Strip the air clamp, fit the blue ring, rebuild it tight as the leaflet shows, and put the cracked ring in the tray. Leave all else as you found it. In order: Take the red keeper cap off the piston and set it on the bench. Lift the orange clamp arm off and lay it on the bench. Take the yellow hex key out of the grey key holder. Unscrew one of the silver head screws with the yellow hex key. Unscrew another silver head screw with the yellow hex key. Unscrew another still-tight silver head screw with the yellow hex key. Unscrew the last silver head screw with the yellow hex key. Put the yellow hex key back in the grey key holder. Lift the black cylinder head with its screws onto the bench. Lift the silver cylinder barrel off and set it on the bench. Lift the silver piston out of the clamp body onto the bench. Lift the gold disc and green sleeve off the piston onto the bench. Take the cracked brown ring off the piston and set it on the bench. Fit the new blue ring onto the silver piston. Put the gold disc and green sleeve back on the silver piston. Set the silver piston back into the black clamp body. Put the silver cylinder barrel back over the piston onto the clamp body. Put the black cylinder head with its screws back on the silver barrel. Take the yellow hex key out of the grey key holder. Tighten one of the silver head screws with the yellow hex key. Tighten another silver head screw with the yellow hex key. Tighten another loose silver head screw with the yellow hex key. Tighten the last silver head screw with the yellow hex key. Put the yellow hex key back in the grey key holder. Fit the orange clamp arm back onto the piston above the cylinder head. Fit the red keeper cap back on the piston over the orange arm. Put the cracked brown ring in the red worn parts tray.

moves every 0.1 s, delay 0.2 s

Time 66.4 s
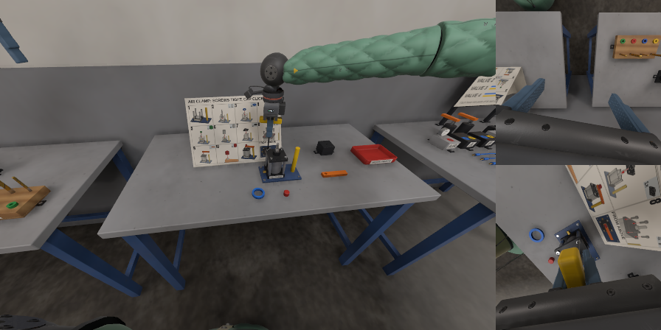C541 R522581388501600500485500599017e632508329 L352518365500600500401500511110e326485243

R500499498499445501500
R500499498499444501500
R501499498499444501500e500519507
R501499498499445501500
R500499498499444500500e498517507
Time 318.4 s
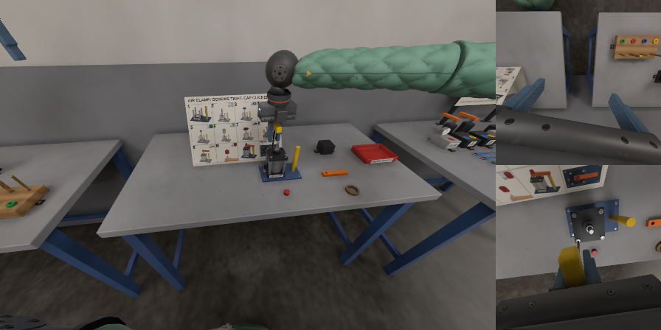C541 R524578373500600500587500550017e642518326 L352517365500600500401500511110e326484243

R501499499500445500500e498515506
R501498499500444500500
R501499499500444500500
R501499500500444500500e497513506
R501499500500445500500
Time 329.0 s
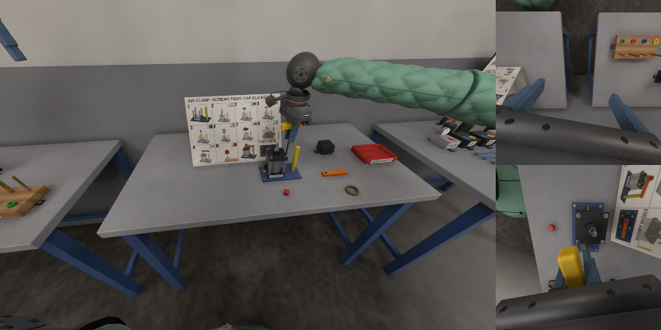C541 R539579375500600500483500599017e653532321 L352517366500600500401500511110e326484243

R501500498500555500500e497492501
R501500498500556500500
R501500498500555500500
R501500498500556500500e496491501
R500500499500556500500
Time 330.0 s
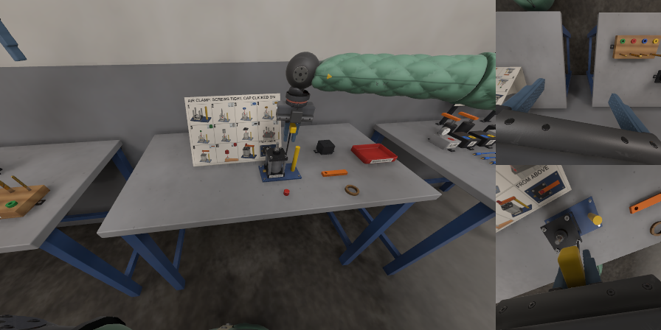C541 R538579375500600500596500471017e652522319 L352517366500600500401500511110e326484243

R501500499500558500500
R501500499500558500500
R501500499500559500500e494489501
R501500499500554500500
R501497499500523500500
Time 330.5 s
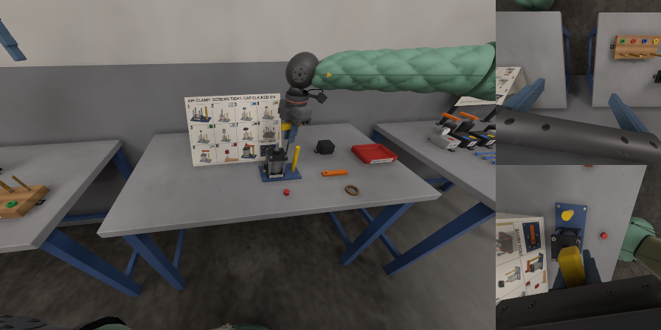C541 R538579375500600500523500403017e651515318 L352517366500600500401500511110e326484243

R501493499500485499500
R501493499500460500500e498507505
R501496498500450500500e499510505
R502498497500445500500e499514506
R501498498500444500500
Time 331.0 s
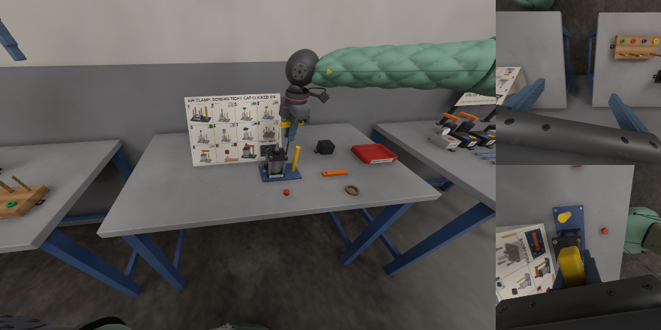C541 R538578375500600500545500411017e651516318 L352517366500600500401500511110e326484243

R501498499501444500500
R501499499501443500500e499514506
R502499498500444500500
R501499498500444500500e498510505
R502499499500444500500
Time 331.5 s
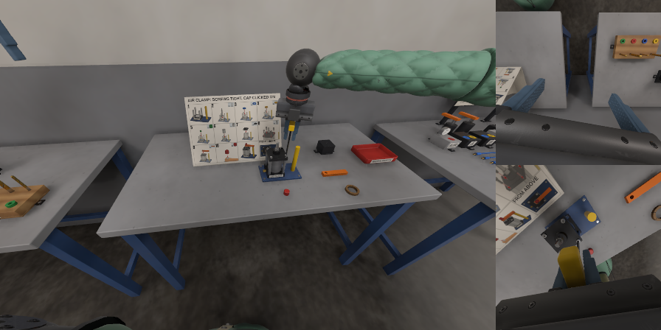C541 R538578375500600500600500493017e652523319 L352517366500600500401500511110e326484243

R502498499500444500500
R502499499500445500500
R501499500501445500500e496510506
R501499499500444500500
R501498499500444500500
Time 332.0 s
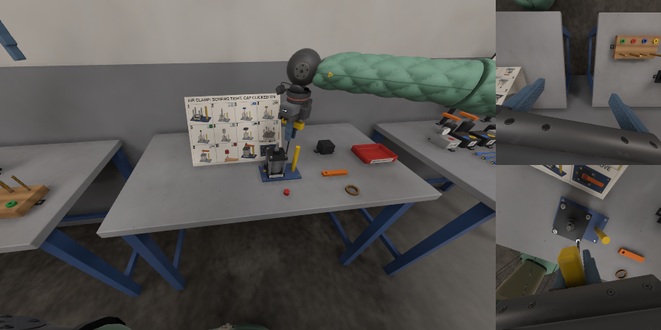C541 R539578375500600500559500581017e653528320 L352517366500600500401500511110e326484243

R501499500500445500500e496511506
R501499500500445500500
R501498499500444500500
R501499499500445500500e497510505
R500499499500445500500
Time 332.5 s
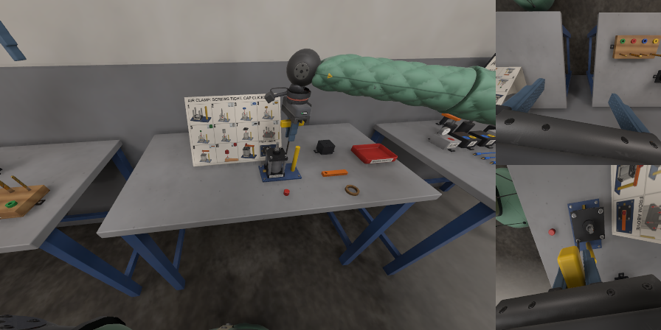C541 R539578375500600500460500592017e653534322 L352517366500600500401500511110e326484243

R500498499500444500500
R500499499500443500500e496508505
R500499500501444500500
R500499499501444500500
R500499498500445499500
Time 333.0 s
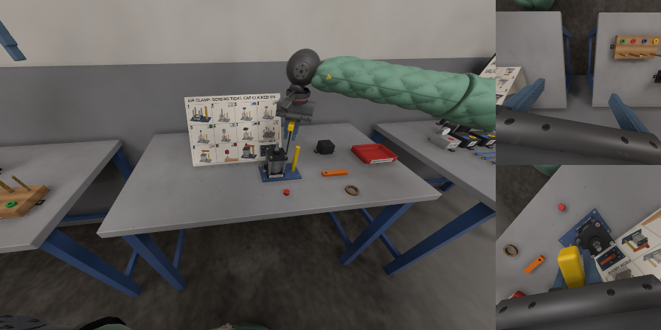C541 R538578376500600500401500514017e652537323 L351517365500600500401500511110e326484243

R501498499500454499500e496507505
R501499499500467500500
R501502499500481500500
R500505498
R500504498
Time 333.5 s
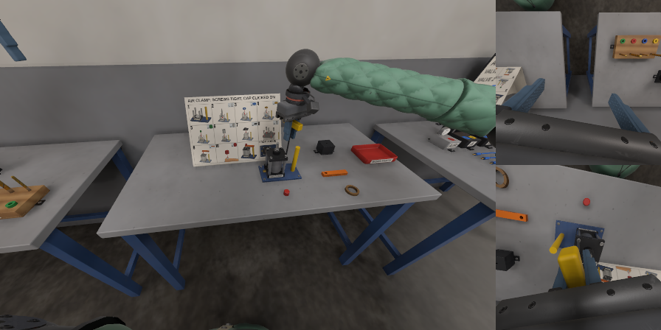C541 R538579376500600500416500446017e652541324 L352517365500600500401500511110e326484243

R501502499
hold
hold
R502500499500523500500
R502500499500545500500e498495501
R502500499500556500500
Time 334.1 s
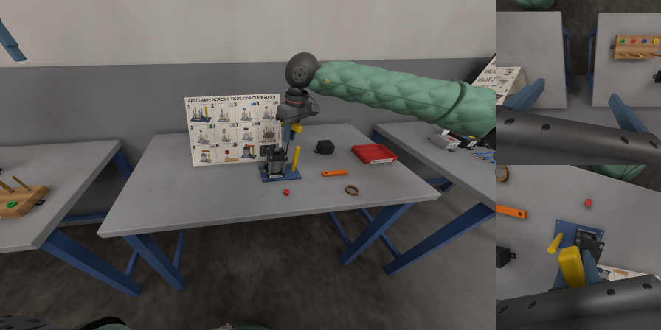C541 R538580376500600500411500455017e652542324 L352517366500600500401500511110e326484243

R502500499500557500500
R502501499500557500500e498495501
R502501498501556500500
R502501498501556500500e498491500
R502500498500556500500
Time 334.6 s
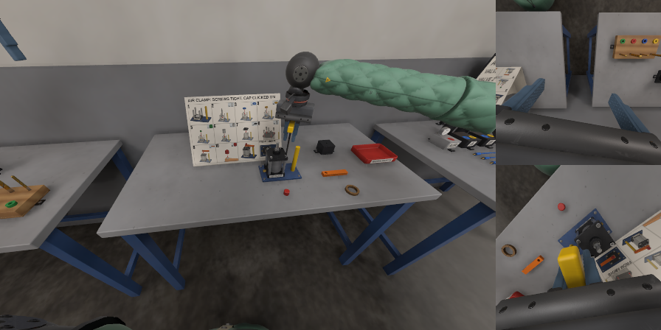C541 R538579376500600500414500552017e653537323 L352517366500600500401500511110e326484243

R502501499500557500500
R501500498500556500500
R501500498500556500500e497492501
R501501498500557500500
R501501498500557500500
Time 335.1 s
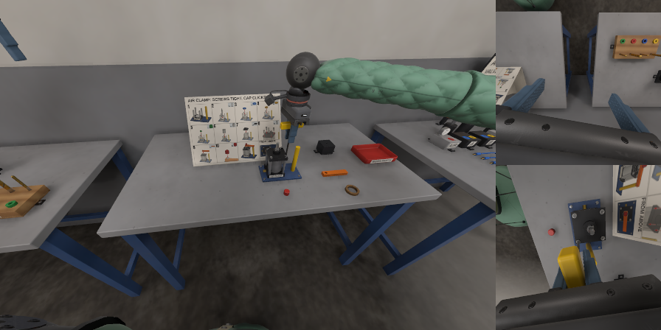C541 R538579375500600500499500600017e653533321 L352517366500600500401500511110e326484243

R501501498500557500500e497492501
R501500498500557500500
R501500498500557500500
R501500498500556500500e496491501
R500501498500555500500
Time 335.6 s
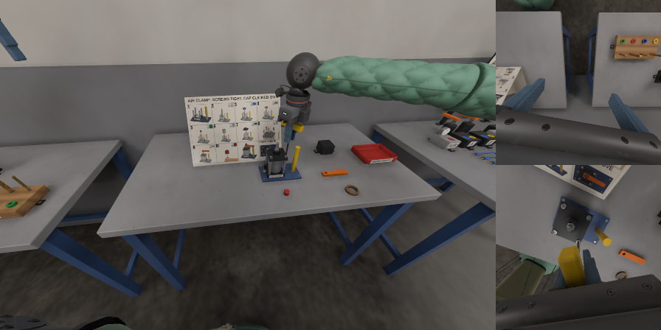C541 R538579375500600500586500552017e653528320 L352517366500600500401500511110e326484243

R500501499500556500500
R500501499500556500500e495491502
R500501499500555500500
R500500499500556500500
R501500499500556500500e495490501
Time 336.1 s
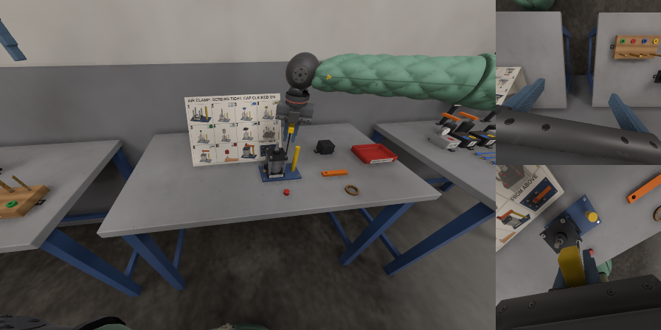C541 R538580375500600501589500455017e652522319 L352517366500600500401500511110e326484243

R501501499500557500500
R501501499500555500500
R501500499500556500500e494491502
R501498499
R501494499500496500500
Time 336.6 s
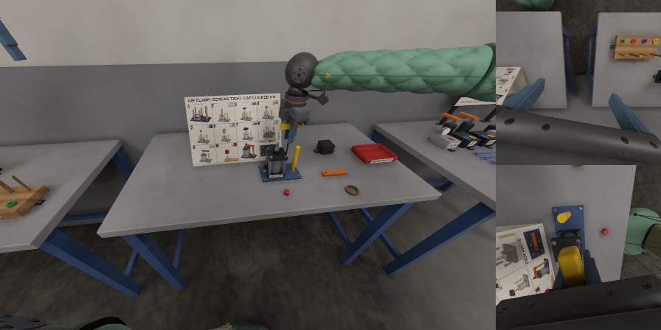C541 R538579375500600501508501400017e651516318 L352517366500600500401500511110e326484243

R501493498500466500500e498506504
R501495498500451500500e499509505
R501497498500445500500e499512506
R502498498500445500500
R502499498500444500500
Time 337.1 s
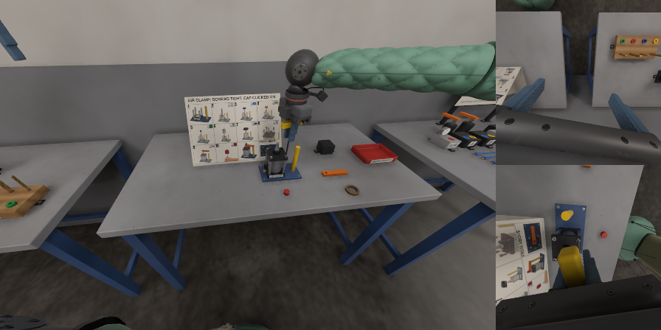C541 R538578375500600500566500425017e651519319 L352517366500600500401500511110e326484243

R501499499500444500500e498513506
R501499499500445500500
R501498499500444500500
R502499498500445500500e499513505
R502499499500444500500
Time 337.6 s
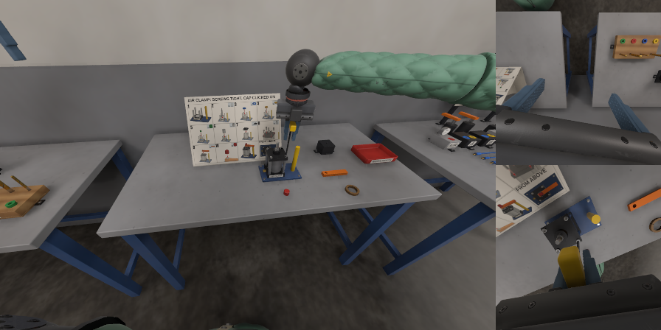C541 R538578375500600500600500507017e652525320 L351517366500600500401500511110e326484243

R502498499501444500500e497510505
R501499499500444500500
R501499499500445500500
R501499500500444500500e497510505
R501499500500444500500
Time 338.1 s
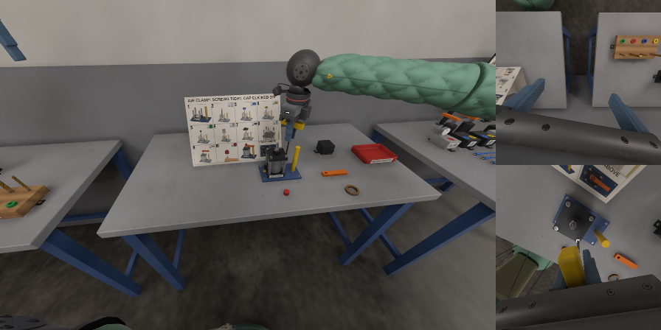C541 R539578375500600500537500593017e653531321 L352517366500600500401500511110e326484243

R501498499500444500500
R501499499500443500500e497511505
R501499499500444500500
R501498500500444500500
R500499499500444500500e496508505
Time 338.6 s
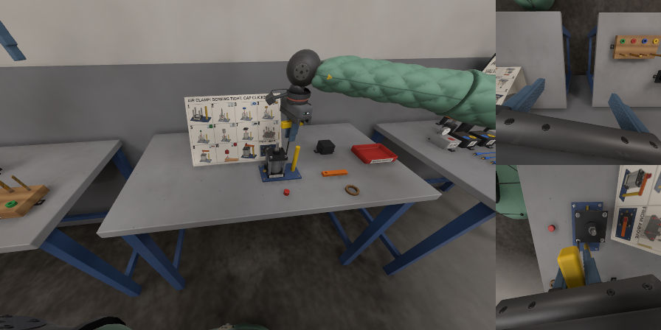C541 R539578375500600500448500586017e653535322 L352517365500600500401500511110e326484243

R500499499500444500500
R500498499500444500500
R500499499500444500500
R500499499500444499500e497509505
R501499499500450499500
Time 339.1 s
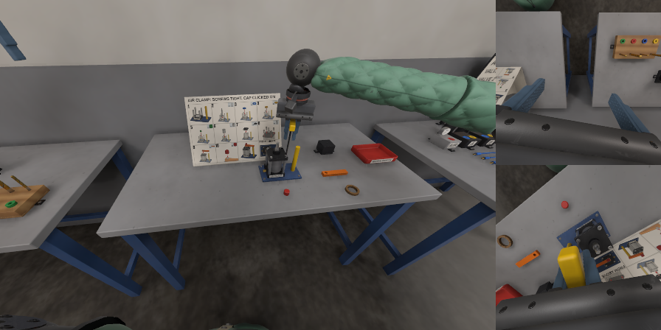C541 R538578376500600500400500501017e652540323 L352517365500600500401500511110e326484243

R500498499500462500500
R500500499500477500500
R501504499501489500500
R501506498
hold
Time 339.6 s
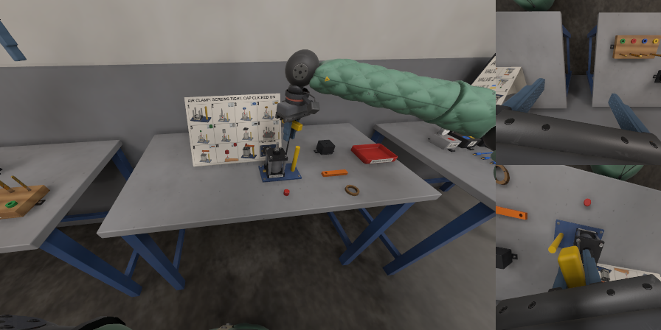C541 R538579376500600500417501445017e652543324 L352517365500600500401500511110e326484243

hold
hold
R501500499499523500500e498498502
R502501499500546501500
R502501499500555501500e499494500
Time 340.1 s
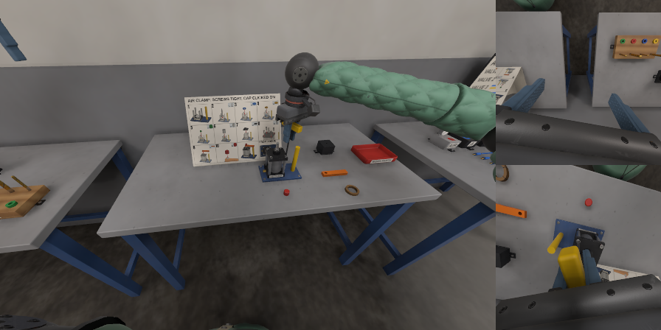C541 R538580376500600500407500464017e652542324 L352517366500600500401500511110e326484243

R502500499500556500500
R502500499500557500500
R502500499500557500500e498495501
R502501498500557500500
R501501498500557500500e499492500
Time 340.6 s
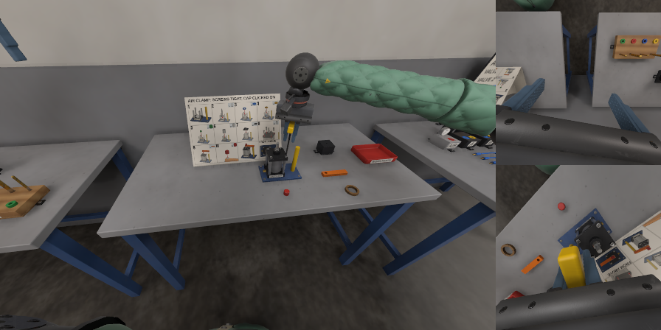C541 R539580376500600500414500551017e653539323 L352517366500600500401500511110e326484243

R501501498500555500500
R501501498500556500500
R501500498500555500500
R501500498500557500500e497492501
R501500498500556500500
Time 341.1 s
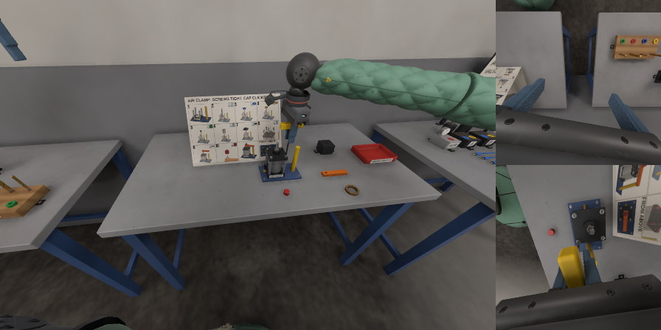C541 R539580375500600500509500600017e653535322 L352517366500600500401500511110e326484243

R501501498500557500500
R501501498500557500500e497492501
R501501498500556500500
R500501498500556500500
R500500499500556500500e495492502
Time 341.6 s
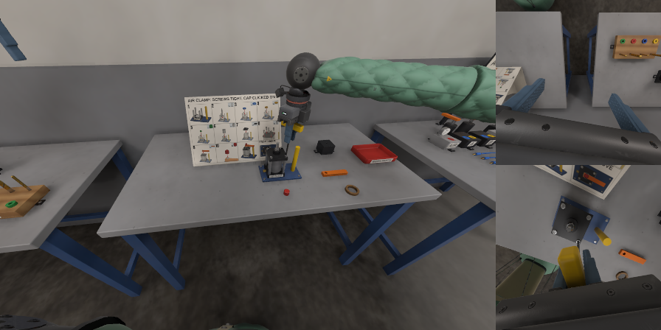C541 R538580375500600500585500552017e653530321 L352517366500600500401500511110e326484243

R500500499500555500500
R500501499500555500500
R500501499500556500500e495491502
R500501499500556500500
R500501499500555500500
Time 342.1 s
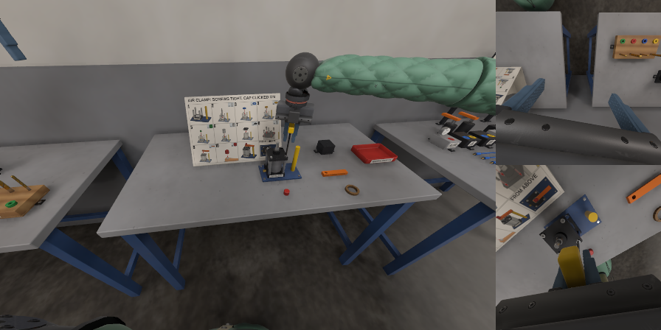C541 R538580375500600500589500454017e652524320 L352517366500600500401500511110e326484243

R501501499500555500500e495490501
R501501499500556500500
R501501499500555500500
R501498499
R501494499500495500500
